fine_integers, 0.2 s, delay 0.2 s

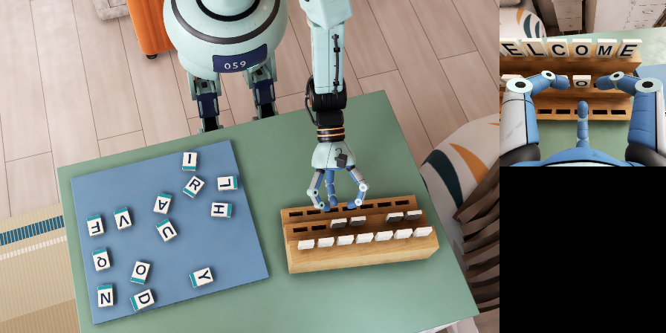R 573 96 101, 85 -12 -51, -38 -82 -43, 44, tips 0 -30 133, 26 15 132, -26 15 133. Base. Camera 939 -200 1291, -39 10 -91, 26 97 0
57301,9568,10101,-24413,8400,-14449,4364,0,-3002,13273,2578,1477,13243,-2584,1471,13268,0,0,0

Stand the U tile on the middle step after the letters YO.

55346,798,9975,-27314,7996,-10233,4640,0,-3095,13273,2693,1568,13264,-2752,1556,13262,-7,5,0
